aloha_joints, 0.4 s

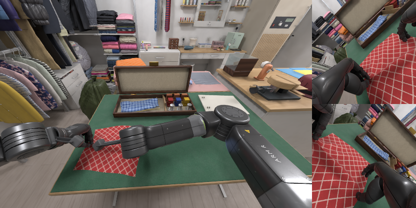R joints 91 9 -88 115 46 -99 95, 424 69 824, 1 -1 -100, 99 11 0, 54, tips 15 13 125, 24 81 126, 7 82 126, -10 40 66, -21 39 59. L joints 90 79 -83 136 56 -66 57, 429 277 840, 1 0 -100, -99 10 -1, 0, tips 17 -36 123, 24 -47 125, 4 -42 123, -10 -43 56, -22 -42 50. Torso joints 178. Base. Head -3 30. Camera 170 -2 1269, 77 -5 -64, -5 -100 1
[1.577, 1.386, -1.452, 2.366, 0.982, -1.160, 0.990, 0.00, 0.017, -0.036, 0.123, 0.024, -0.047, 0.125, 0.004, -0.042, 0.123, -0.010, -0.043, 0.056, -0.022, -0.042, 0.050, 1.597, 0.151, -1.542, 2.004, 0.794, -1.734, 1.658, 0.56, 0.015, 0.013, 0.125, 0.024, 0.081, 0.126, 0.007, 0.082, 0.126, -0.010, 0.040, 0.066, -0.021, 0.039, 0.059, 0.178, 0.000, 0.000, 0.000, -0.051, 0.524]

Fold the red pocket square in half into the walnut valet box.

[1.576, 1.386, -1.452, 2.366, 0.982, -1.159, 0.990, 0.00, 0.017, -0.049, 0.118, 0.021, -0.040, 0.122, 0.005, -0.038, 0.120, -0.011, -0.042, 0.056, -0.021, -0.042, 0.050, 1.595, 0.140, -1.543, 2.010, 0.795, -1.734, 1.654, 0.58, 0.015, 0.012, 0.125, 0.024, 0.082, 0.126, 0.006, 0.083, 0.126, -0.010, 0.040, 0.066, -0.021, 0.039, 0.059, 0.178, 0.000, 0.000, 0.000, -0.050, 0.524]
